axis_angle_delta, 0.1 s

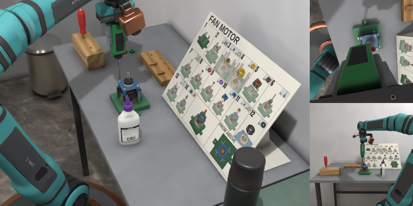R 383 106 256, 0 0 -100, 97 -24 0, 42. Camera -248 -828 889, 50 60 -62, 77 -64 0

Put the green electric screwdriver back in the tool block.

position: 0.2 0.9 1.6; rotation: -0.26 -0.08 -0.96 0.5; gripper: 2.8
